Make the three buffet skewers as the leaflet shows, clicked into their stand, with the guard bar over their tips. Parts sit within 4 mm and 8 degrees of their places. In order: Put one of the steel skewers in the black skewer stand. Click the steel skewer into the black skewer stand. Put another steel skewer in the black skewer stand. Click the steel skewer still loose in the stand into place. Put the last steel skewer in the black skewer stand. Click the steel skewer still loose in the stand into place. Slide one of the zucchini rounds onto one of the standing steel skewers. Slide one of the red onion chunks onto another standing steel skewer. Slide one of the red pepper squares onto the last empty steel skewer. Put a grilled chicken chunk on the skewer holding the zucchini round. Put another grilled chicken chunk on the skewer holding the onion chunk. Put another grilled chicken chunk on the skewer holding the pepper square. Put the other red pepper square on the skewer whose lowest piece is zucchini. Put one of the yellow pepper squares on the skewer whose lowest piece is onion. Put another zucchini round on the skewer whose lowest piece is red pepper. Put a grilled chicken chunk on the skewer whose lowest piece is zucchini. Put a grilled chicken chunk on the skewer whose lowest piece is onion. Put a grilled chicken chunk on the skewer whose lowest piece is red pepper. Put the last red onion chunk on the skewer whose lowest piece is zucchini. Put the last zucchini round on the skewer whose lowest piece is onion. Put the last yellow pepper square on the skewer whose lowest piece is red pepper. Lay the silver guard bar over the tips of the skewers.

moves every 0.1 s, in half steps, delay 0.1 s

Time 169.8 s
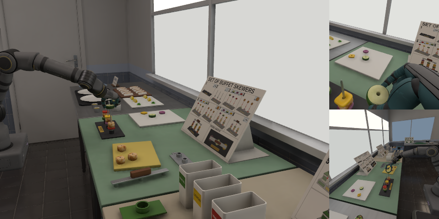C515 R437583581481582554595500533024t513513604i513562605m505537557e346526546

R500596500
R500594500
R500574500t500503500i500497500
R499544498t500501500i500499500
R499524498t500499500i500501500
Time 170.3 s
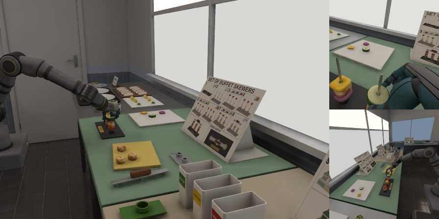C515 R438597581481582554594500533024t513513604i512562605m505537557e351529545

Rt500499500i500501500
Rt500498500i500502500
Rt500497500i500502500
Rt500495500i500507500m500500501
Rt500497500m500500503
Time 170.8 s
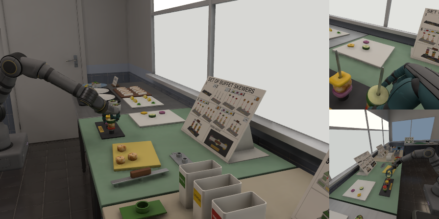C515 R437599581481582554594500533029t513510604i512565605m505537557e351529545

Rt500499500m500499504
hold
Rm500500502
R501500502
Rm500500501
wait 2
R500482500t500503500i500498500
